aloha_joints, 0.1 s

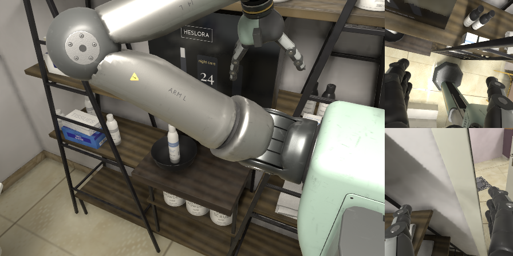R joints -13 54 56 132 -65 -7 -167, 515 -422 512, 93 26 -25, 19 -94 -27, 126, tips 0 -75 145, 23 74 147, 0 74 147, -23 74 147. L joints 42 134 20 137 -70 64 -108, 274 298 608, 32 -12 -94, 15 -97 18, 126, tips 0 76 145, 23 -74 147, 0 -74 147, -23 -74 147. Torso joints 789. Camera -365 154 929, 69 37 -62, 45 -89 -4
[0.729, 2.337, 0.342, 2.390, -1.228, 1.118, -1.881, 1.00, 0.000, 0.076, 0.145, 0.023, -0.074, 0.147, 0.000, -0.074, 0.147, -0.023, -0.074, 0.147, -0.234, 0.936, 0.981, 2.304, -1.136, -0.117, -2.917, 1.00, 0.000, -0.075, 0.145, 0.023, 0.074, 0.147, 0.000, 0.074, 0.147, -0.023, 0.074, 0.147, 0.789]

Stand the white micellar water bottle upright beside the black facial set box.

[0.726, 2.348, 0.344, 2.375, -1.235, 1.127, -1.897, 1.00, 0.000, 0.076, 0.145, 0.023, -0.074, 0.147, 0.000, -0.074, 0.147, -0.023, -0.074, 0.147, -0.230, 0.950, 0.986, 2.303, -1.141, -0.113, -2.903, 1.00, 0.000, -0.075, 0.145, 0.023, 0.074, 0.147, 0.000, 0.074, 0.147, -0.023, 0.074, 0.147, 0.764]
